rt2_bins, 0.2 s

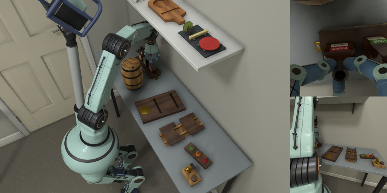R 393 358 121, -3 -1 -100, 43 90 -2, 14, tips 0 -13 147, 14 8 146, -15 9 145. Base. Camera 83 -769 1176, 13 62 -77, 95 -29 -7

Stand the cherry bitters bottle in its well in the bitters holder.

0 128 128 127 128 128 128 255 128 124 131 134 132 134 123 131 132 128 128 128
